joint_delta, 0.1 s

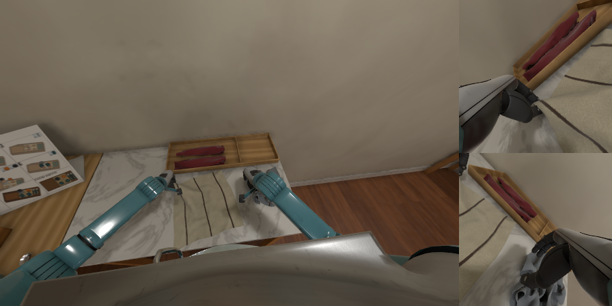R joints 0 17 -33 112 -6 -69 34, 379 -130 931, 0 0 -100, 100 8 0, 51, tips 15 14 124, 21 80 125, 4 80 125. L joints 17 31 -46 87 4 -52 53, 451 218 865, 0 0 -100, -100 -5 0, 0, tips 14 -46 122, 21 -53 125, 5 -50 123. Torso joints 493. Base. Camera 96 -9 1542, 60 -8 -79, -13 -99 0

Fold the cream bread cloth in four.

R500494496497493500502501t500499500i500500500m500500500 L496496505493491501510500t503489495i500511494m500501499 B500500500
